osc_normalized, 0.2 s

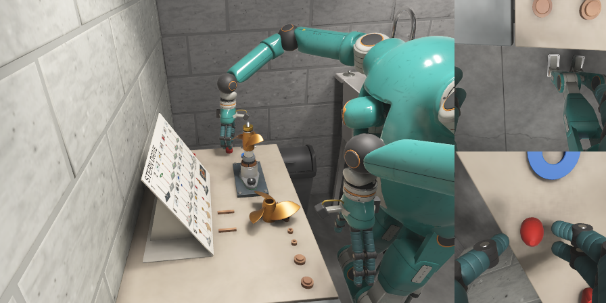R 497 -367 842, 2 0 -100, 33 94 0, 42, tips 0 -30 146, 12 29 146, -12 29 146. L 276 307 907, 0 0 -100, 0 -100 0, 126, tips 0 75 145, 12 -74 147, -12 -74 147. Base. Camera 535 842 1453, -2 -88 -47, -100 5 -5

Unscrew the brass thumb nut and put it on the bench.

[0.001, -0.001, 0.202, -0.001, -0.004, -0.063, 0.33, 0.000, 0.000, 0.000, 0.000, 0.000, 0.000, 0.000, 0.000, 0.000, 0.000, 0.000, 0.000, 0.000, 0.000, 0.000, -1.00, 0.000, 0.000, 0.000, 0.000, 0.000, 0.000, 0.000, 0.000, 0.000, 0.000, 0.000, 0.000]
